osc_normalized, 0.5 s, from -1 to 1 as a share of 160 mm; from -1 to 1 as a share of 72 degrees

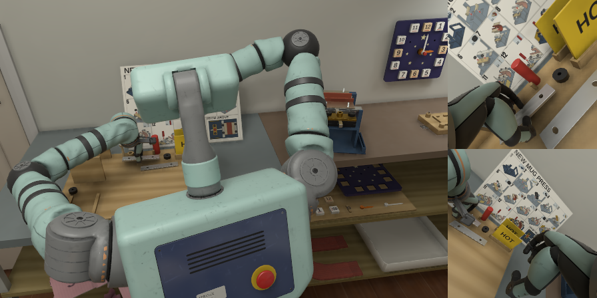R 497 -79 174, 0 0 -100, 91 -41 0, 22, tips 13 15 90, 14 63 91, 5 37 62. L 663 63 21, 0 0 -100, -97 25 0, 9, tips 14 -24 90, 15 -54 92, 5 -37 55. Base. Camera -364 134 688, 79 -29 -54, -36 -93 -3

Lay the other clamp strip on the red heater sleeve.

[0.040, 0.033, -0.032, 0.000, 0.000, 0.010, 0.45, 0.000, 0.000, 0.000, 0.000, 0.000, 0.000, 0.000, 0.000, 0.000, 0.031, -0.066, 0.653, 0.002, 0.000, 0.107, 1.00, -0.001, 0.015, 0.008, -0.001, -0.014, 0.005, 0.000, -0.006, -0.007, 0.000, 0.000, 0.000]
